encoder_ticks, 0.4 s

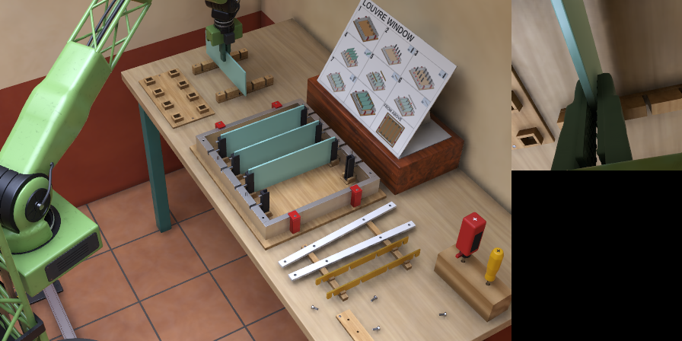R joints -16 61 75 0 44 -56, 1001 262 71, 0 0 -100, 95 -31 0, 5. Torso joints 749. Base. Camera -417 -1197 1493, 53 50 -69, 68 -73 -1
1871,2739,2907,2049,2546,1406,5,749,0,0,2048

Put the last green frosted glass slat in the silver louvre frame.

1872,2722,2907,2049,2562,1406,0,749,0,0,2048
